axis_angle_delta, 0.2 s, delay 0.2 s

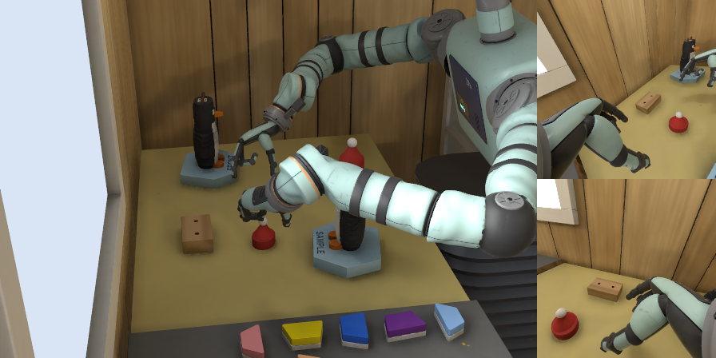R 565 -23 97, 4 63 -78, 100 -6 0, 46, tips 13 -1 105, 13 79 106, 6 36 62. L 560 257 144, -16 -47 -87, -95 33 0, 40, tips 13 -3 105, 13 -75 105, 5 -37 62. Base. Camera 625 1406 805, -6 -89 -45, -100 8 -2

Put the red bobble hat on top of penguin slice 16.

right position: -1.6 6.9 -5.4; rotation: -0.02 -0.04 -1.00 5.7; gripper: 4.6; thumb: 0.0 0.0 0.0; index: 0.0 0.0 0.0; middle: 0.0 0.0 -0.1
left position: 0.0 1.6 0.7; rotation: 0.55 0.79 -0.27 0.3; thumb: 0.0 0.0 0.0; middle: 0.0 0.0 -0.1
base: 0.0 0.0 0.0
